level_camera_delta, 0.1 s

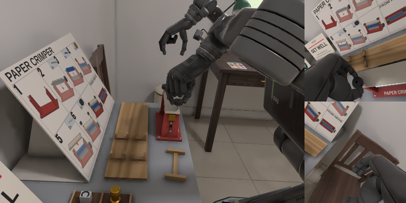R 104 235 946, 0 100 0, -100 0 1, 58, tips 15 10 124, 24 83 126, 6 83 125, -10 40 66, -21 39 60. L 95 286 590, 0 100 -1, 94 0 34, 12, tips 15 -28 124, 15 -65 125, 6 -45 63, -10 -42 56, -22 -41 51. Base. Camera 423, 3 45 89, 100 -7 0

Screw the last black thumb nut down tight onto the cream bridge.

R500500500500500500501t500500500i500500500m500500500r500500499l500500500 L499504500499500499488t501487497i502513496m500501501r500500500l500500500 B500500500
